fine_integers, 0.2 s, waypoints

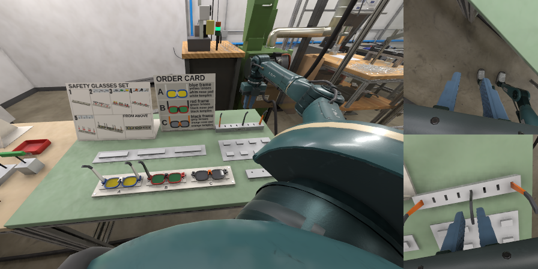R 424 -643 159, 2 1 -100, -54 -84 -2, 20. L 461 324 131, 0 0 -100, -9 -100 0, 32. Base. Head -40 42. Camera 93 -53 525, 57 -47 -67, -64 -77 0
42412,-64284,15947,-29947,8872,-218,1976,46082,32441,13145,31346,-1381,68,3238,0,0,0,-6907,7336

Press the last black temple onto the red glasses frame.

42435,-64167,14095,-29935,9004,-339,1976,46103,32436,13130,31349,-1383,65,3238,8,3,-2,-6904,7335
